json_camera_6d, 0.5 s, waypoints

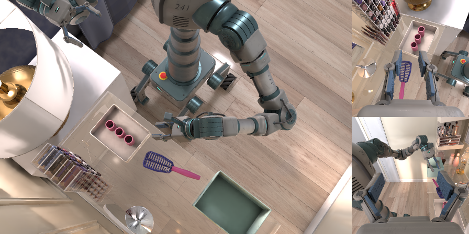R -255 -262 1100, 87 49 -4, -49 87 -9, 96. L -58 48 1245, -75 8 65, 25 -89 39, 32. Camera 1531, 0 -22 -98
{"right": {"position": [-0.255, -0.262, 1.100], "rotation": [0.007, -0.097, -0.995, -0.492, 0.866, -0.088], "gripper": 0.096}, "left": {"position": [-0.058, 0.048, 1.245], "rotation": [-0.608, -0.457, -0.649, 0.248, -0.886, 0.391], "gripper": 0.032}}

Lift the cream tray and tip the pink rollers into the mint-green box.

{"right": {"position": [-0.256, -0.263, 1.100], "rotation": [0.007, -0.099, -0.995, -0.492, 0.866, -0.089], "gripper": 0.096}, "left": {"position": [-0.156, -0.002, 1.413], "rotation": [-0.645, -0.635, -0.425, 0.631, -0.757, 0.173], "gripper": 0.032}}
